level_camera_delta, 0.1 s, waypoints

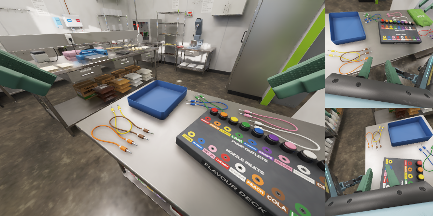R 207 83 174, -62 71 33, 47 0 88, 36. L -205 76 174, 62 71 34, 47 0 -88, 36. Base. Head 0 37. Camera 1287, 0 61 80, 100 0 0

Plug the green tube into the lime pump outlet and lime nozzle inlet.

R500499498501500500500 L500499498499499500500 B566537615 E499500
